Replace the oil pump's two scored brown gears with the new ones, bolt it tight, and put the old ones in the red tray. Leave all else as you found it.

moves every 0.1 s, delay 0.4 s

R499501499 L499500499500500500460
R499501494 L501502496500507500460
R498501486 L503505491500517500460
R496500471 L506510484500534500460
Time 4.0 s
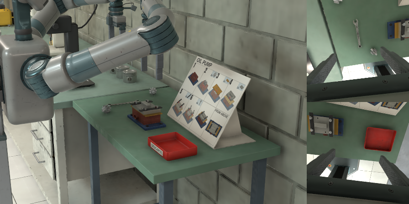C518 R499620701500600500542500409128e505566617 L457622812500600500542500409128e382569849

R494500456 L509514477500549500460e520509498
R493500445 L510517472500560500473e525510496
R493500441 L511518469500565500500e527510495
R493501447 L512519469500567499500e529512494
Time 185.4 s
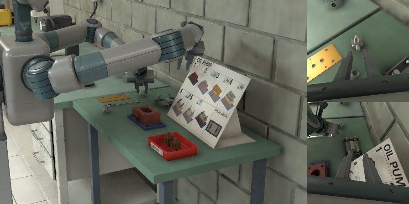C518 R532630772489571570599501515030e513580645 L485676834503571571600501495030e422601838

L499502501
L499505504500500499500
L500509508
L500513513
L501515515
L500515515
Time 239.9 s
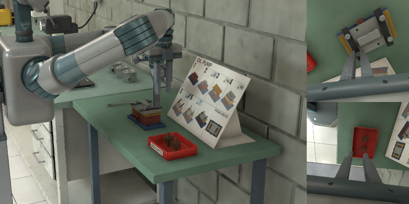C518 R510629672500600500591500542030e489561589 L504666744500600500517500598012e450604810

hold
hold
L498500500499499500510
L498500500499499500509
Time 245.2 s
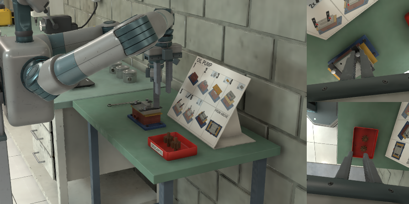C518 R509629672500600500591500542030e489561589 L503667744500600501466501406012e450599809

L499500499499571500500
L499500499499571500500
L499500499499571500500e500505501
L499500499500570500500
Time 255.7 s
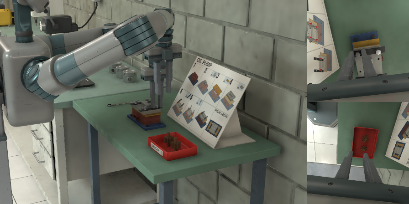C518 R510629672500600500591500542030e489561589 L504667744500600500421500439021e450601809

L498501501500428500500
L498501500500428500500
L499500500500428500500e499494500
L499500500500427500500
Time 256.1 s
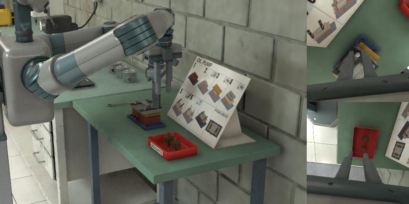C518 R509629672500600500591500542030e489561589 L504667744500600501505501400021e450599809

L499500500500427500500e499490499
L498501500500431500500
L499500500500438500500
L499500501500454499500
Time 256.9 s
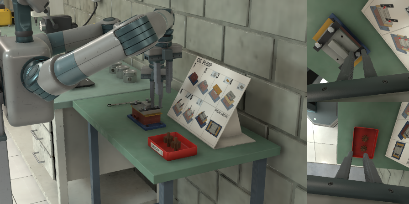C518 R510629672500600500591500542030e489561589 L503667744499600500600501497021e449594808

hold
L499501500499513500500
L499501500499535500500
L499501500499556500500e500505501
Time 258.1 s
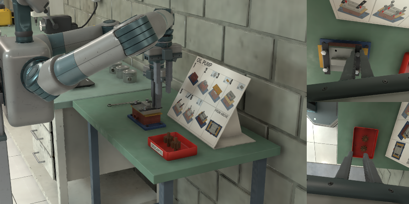C518 R510629672500600500591500542030e489561589 L503667744500600500545500411012e450598809

L499501500500573500500
L499501500500573500500
L499501500500573500500e500504501
L499501499500573500500
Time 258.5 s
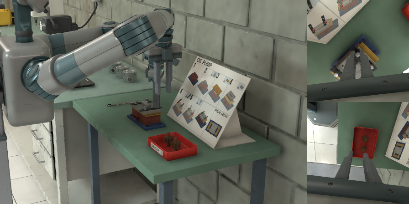C518 R509629672500600500591500542030e489561589 L503667744500600501463501407012e450599809

L499501499500572500500
L499501499500572500500
L499501499499572500500e501504499
L499501499499573500500
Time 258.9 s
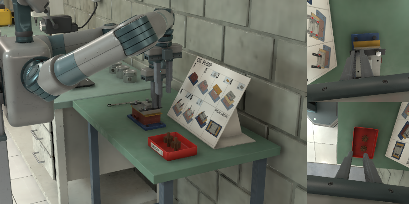C518 R509629672500600500591500542030e489561589 L503667744500600501403500478012e450601809

L499501499499573500500
L499501499499573500500e501503499
L498501499499573500500
L498501499500572500500
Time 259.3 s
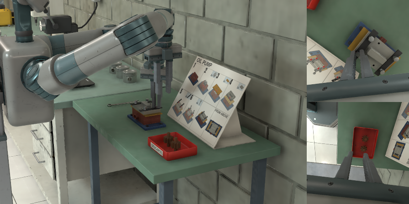C518 R509629672500600500591500542030e489561589 L504667744500600500413500549012e450603810

L498501499500572500500
L498501499500560500500e500502500
L498501500499538500500
hold
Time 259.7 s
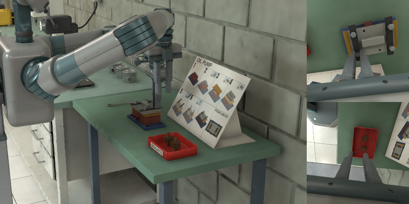C518 R510629672500600500591500542030e489561589 L504667744500600500491500600012e450604810

hold
hold
hold
L499501500500500500510
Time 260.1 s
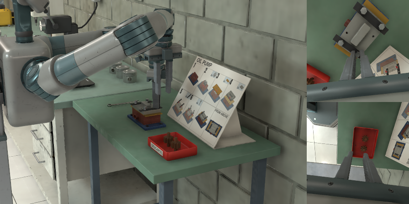C518 R509629672500600500591500542030e489561589 L504667744500600500533500595012e450605810

L499501500500500500509
L499500500
hold
hold
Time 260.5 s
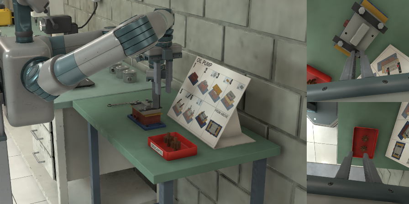C518 R510629672500600500591500542030e489561589 L503667744500600500533500594022e450605810

hold
L499496500
L498491500500498500500
L496487502500486500500
L493488504500471500500
L491492506500454500500
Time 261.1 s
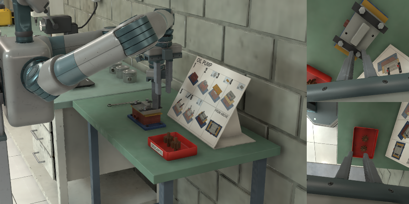C518 R510629672500600500591500542030e489561589 L503667744500600500533500594021e450604810

L488496507500442500500e494492508
L487499508500435500500e492493511
L487500509500432500500e491492512
L487500509500431500500e493493509
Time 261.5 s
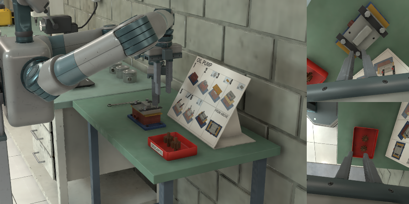C518 R509629672500600500591500542030e489561589 L502663745500600500498500600021e449602811

L487500508500431500500e492493510
L487500508500431500500e491493511
L486500508500432500500e493493508
L486499508500431501500e492493509
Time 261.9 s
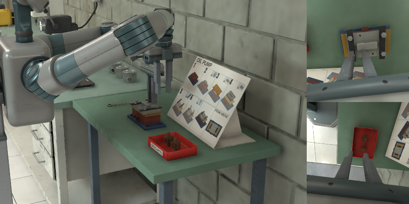C518 R509629672500600500591500542030e489561589 L498662747501600500435501576021e446600815

L486499508500431501500e492494509
L487499508500431500500e491493510
L487500509500432500500e491491509
L487500509500432500500
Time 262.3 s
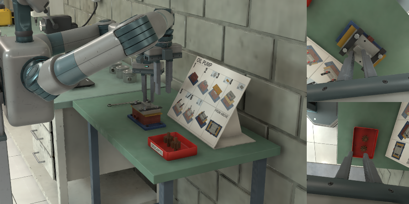C518 R509629672500600500591500542030e489561589 L493662750501600500400501495021e443597818

L486500508500431500500
L486500508500431501500
L486500508500431500500e490490509
L487500508499432500500e490489508
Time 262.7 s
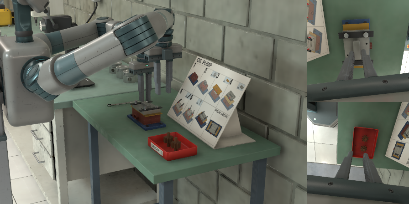C518 R509629672500600500591500542030e489561589 L490662753501600501427501431021e440595821

L487500508500432500500e489488509
L487500508500431500500e489490509
L487501507500433500500e490491508
L489505506500444500500e492493506
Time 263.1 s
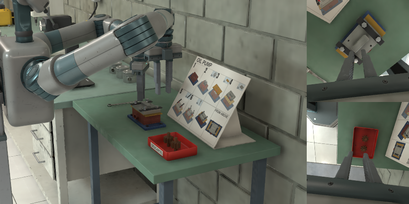C518 R510629672500600500591500542030e489561589 L485662755500600501500501400021e437592824

L491509505500458500500
L494512503499475500500
L497512502
L498509501
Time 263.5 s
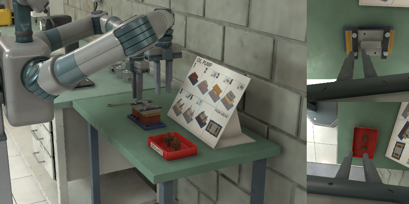C518 R509629672500600500591500542030e489561589 L481662758500600501570501428021e433588827

hold
hold
hold
L499500500500500500479
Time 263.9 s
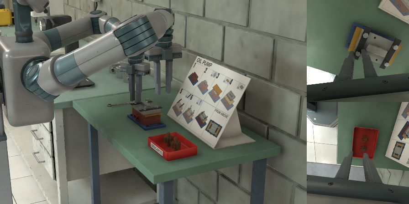C518 R509629672500600500591500542030e489561589 L480666759500600500584500445021e432590828

hold
hold
L499500500
L499500500500504500500
L499500500500524500500
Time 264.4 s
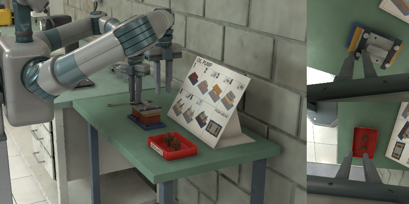C518 R509629672500600500591500542030e489561589 L480666759500600500584500445012e432590828

L499500500500546500500
L499500500500564500500
L499500500500570500500e501507501
L499500500500572500500
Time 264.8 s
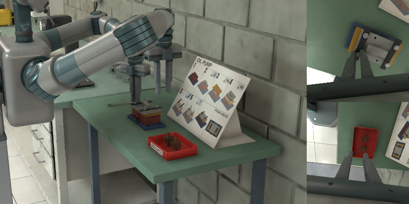C518 R509629672500600500591500542030e489561589 L480666759500600500575500434012e432590828

L499500500500572500500
L499500500500572500500
L499500500500572499500e500506501
L499500500500572499500
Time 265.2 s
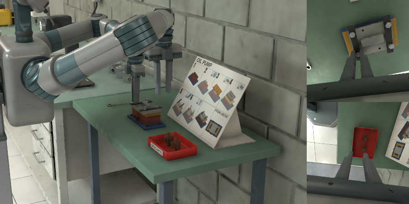C518 R509629672500600500591500542030e489561589 L480666759499600500514500401012e433593828

L499500499500572500500
L499500499500572500500
L499500499500573500500e501506500
L499500499499573500500
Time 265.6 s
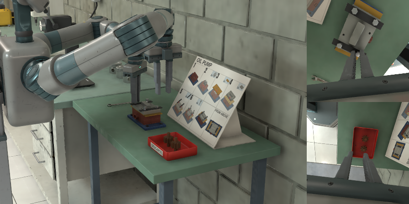C518 R509629672500600500591500542030e489561589 L480666759500600501428501431012e433596829

L499500499499572500500
L499500499499572500500e499505502
L499500499499572500500
L499500499499572500500
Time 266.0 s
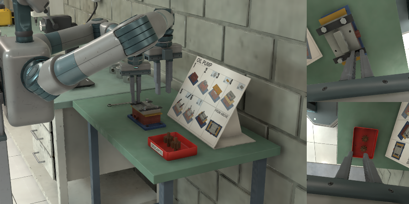C518 R509629672500600500591500542030e489561589 L480666759500600501400500499012e433598829

L498500499500572500500
L498500499500572500500e500506501
L498500499500573500500
L498500499499573500500
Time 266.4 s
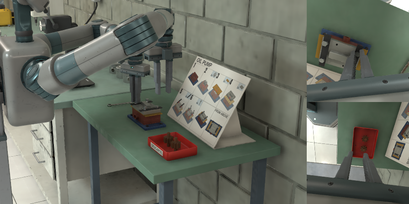C518 R509629672500600500591500542030e489561589 L481666759500600500433500574012e433600829

L498500499499569500500e500504500
L498500499499549500500
hold
hold
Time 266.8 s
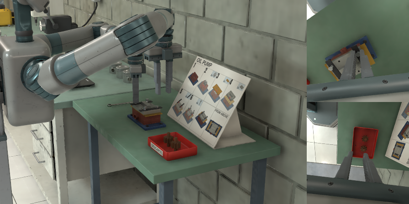C518 R510629672500600500591500542030e489561589 L481666759500600500522500598012e434603829

hold
hold
L498500500500500500510
L498500500500500500509
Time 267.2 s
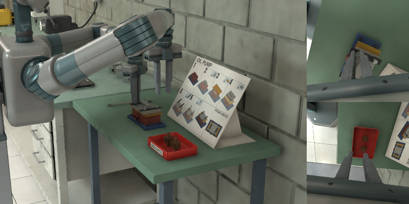C518 R510629672500600500591500542030e489561589 L481666759500600500552500585012e433603829

hold
L499501500
L499501500500496500500
L499501500500476500500
L499501500500453500500
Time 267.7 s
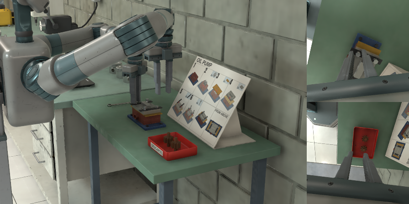C518 R509629672500600500591500542030e489561589 L480666759500600500552500585021e433603829

L499500500500435500500e500493499
L499500500500429500500
L499500500500428500500
L499501500500428500500
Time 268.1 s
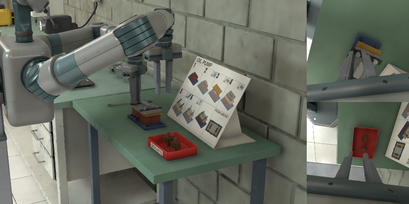C518 R509629672500600500591500542030e489561589 L480666759500600500540500592021e434603829

L499501501500427500500e500492499
L499501501500427500500
L499500500500427500500
L498501500500427500500
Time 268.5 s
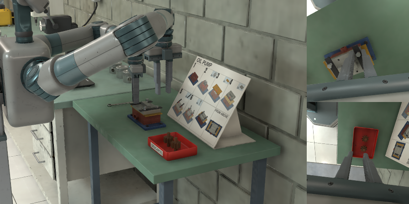C518 R509629672500600500591500542030e489561589 L480666758500600500460500592021e433601829

L499500500500427500500
L499500500500428500500e500493499
L499500500500428500500
L499500500500428500500e500490498
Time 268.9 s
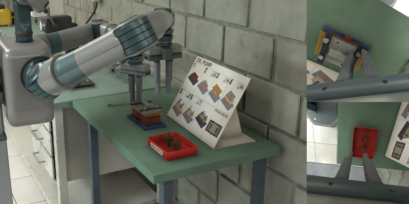C518 R509629672500600500591500542030e489561589 L480666759500600500405500530021e433599829

L499501500500427500500
L499501500500427500500
L499500500500427500500e500490498
L498500500500427500500
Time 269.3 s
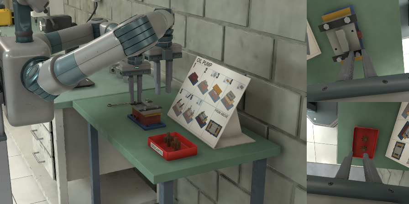C518 R509629672500600500591500542030e489561589 L480666759500600500421500439021e433597829

L499500500500427500500
L498501500500427500500
L499501501500428500500e499491499
L499501500500428500500
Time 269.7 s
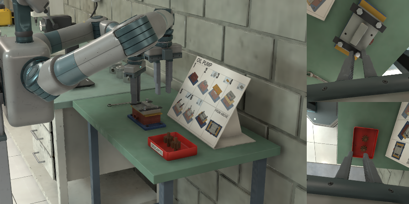C518 R510629672500600500591500542030e489561589 L480666759500600501483501401021e433594828

L499500500500428500500
L499501500500434500500
L499500500500443500500e498492500
L499500500500462499500
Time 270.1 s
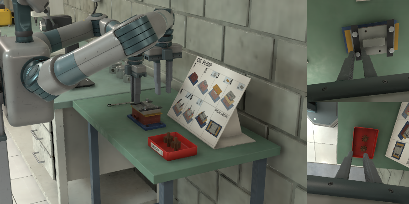C518 R510629672500600500591500542030e489561589 L480666759500600501564501423021e433591828

L499500500500480499479
hold
hold
hold
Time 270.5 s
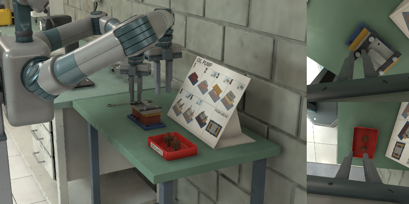C518 R509629672500600500591500542030e489561589 L480666759499600500600501492021e433589827

L499501500500503500500
L499501500500522500500
L499501500500545500500
L499501500499563500500e501508501
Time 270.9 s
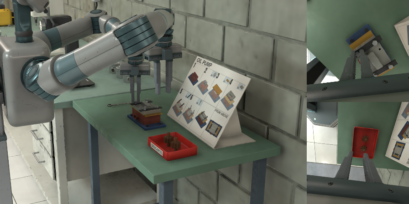C518 R509629672500600500591500542030e489561589 L480666759500600500600500498012e433588827

L499501500499569500500
L499501500500570500500
L499501500500571500500
L499501500500571500500e501508501
